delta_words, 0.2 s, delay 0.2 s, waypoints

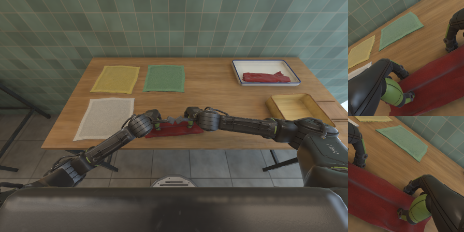R 71 571 330, -14 99 0, -9 -2 100, 31, tips 15 22 124, 23 66 125, 6 70 125, -10 40 66, -22 39 59. L -78 570 315, 16 99 2, 9 1 -100, 29, tips 15 -24 125, 24 -64 126, 6 -72 125, -10 -40 66, -21 -40 59. Base. Head 0 57. Camera 586, 0 84 54, 100 0 0

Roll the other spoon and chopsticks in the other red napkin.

R left 1 down 2 near 1 tipnear 1 close 13t500506500i500492500m500494501r500500500l500500500 L down 1 near 2 ccw 1 close 16t500492500i500511500m500508500r500500500l499500500 B500501500 E498499
